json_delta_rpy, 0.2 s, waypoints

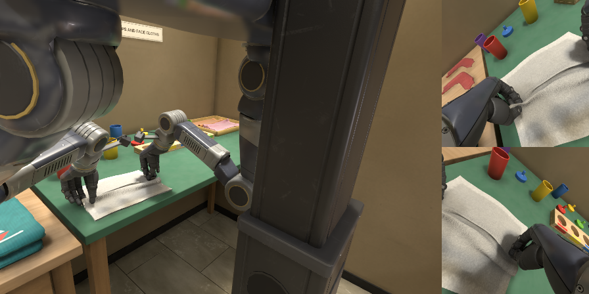R 462 -161 18, -10 4 -99, 99 -1 -10, 0, tips 12 55 117, 21 48 123, 4 65 123, -12 58 122, -27 59 109. L 460 42 18, -10 -4 -99, -100 1 10, 2, tips 16 -42 123, 24 -56 126, 4 -62 123, -13 -56 122, -28 -58 109. Base. Camera -198 297 417, 58 -74 -33, -77 -63 7

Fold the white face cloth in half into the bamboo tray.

{"right": {"position": {"x": 0.5, "y": -0.3, "z": -0.2}, "grip": 0.08, "thumb": {"thumb_x": 3.9, "thumb_y": -17.4, "thumb_z": 7.2}, "index": {"index_x": 0.4, "index_y": 9.0, "index_z": 2.2}, "middle": {"middle_x": 0.0, "middle_y": -1.0, "middle_z": 2.0}, "ring": {"ring_x": 0.0, "ring_y": -1.0, "ring_z": 0.0}, "little": {"little_x": 0.3, "little_y": -1.0, "little_z": 0.0}}, "left": {"position": {"x": 0.1, "y": -1.2, "z": -0.7}, "rotation": {"roll": -0.1, "pitch": 0.1, "yaw": -0.1}, "grip": 0.00, "thumb": {"thumb_x": 2.0, "thumb_y": -21.0, "thumb_z": -9.0}, "index": {"index_x": -4.0, "index_y": 18.0, "index_z": -7.0}, "middle": {"middle_x": 0.0, "middle_y": 2.0, "middle_z": 0.0}, "ring": {"ring_x": 0.0, "ring_y": 0.4, "ring_z": 0.0}, "little": {"little_x": 0.1, "little_y": 1.1, "little_z": 0.0}}, "base": {"forward": 0.3, "left": 0.1, "turn_left": 0.0}}
